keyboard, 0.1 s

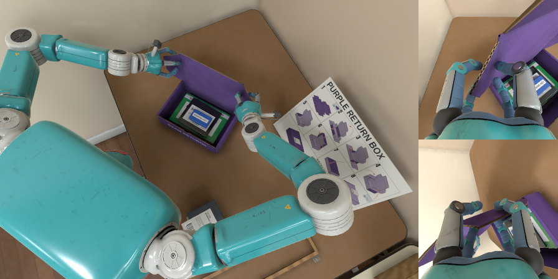R 123 820 435, -4 53 85, -69 60 -40, 32, tips 0 -23 123, 22 0 123, 0 23 123, -23 0 123. L -132 821 588, 76 53 38, 65 -60 -47, 32, tips 0 24 123, 23 0 123, 0 -22 123, -22 0 123. Base. Camera 1018, -1 94 33, 100 1 0

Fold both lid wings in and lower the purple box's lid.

R> d6 s10 q2 L> a12 w1 e2 x1
